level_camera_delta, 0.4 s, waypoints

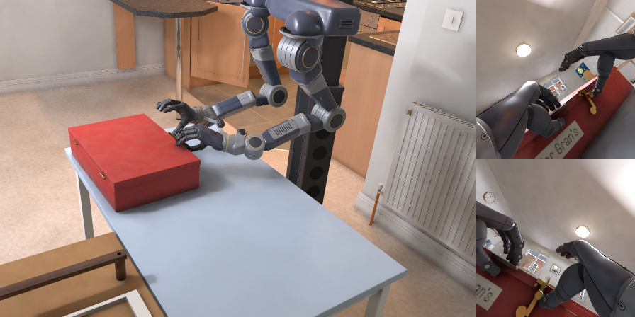R -198 641 1405, -56 28 -78, -16 -96 -23, 96, tips 15 -10 123, 21 106 124, 4 106 125, -13 107 122, -28 105 102. L -140 677 1323, -83 55 3, 55 84 -3, 22, tips 15 -28 124, 21 -65 126, 4 -65 125, -12 -66 121, -27 -68 109. Base. Camera 776, 3 48 88, 100 -6 0

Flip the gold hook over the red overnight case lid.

R501498497500500500500t502502500i500500500m500499500r500500500l500499500 L500503500500500499497t500500500i500502500m500505499r500500500 B500500500
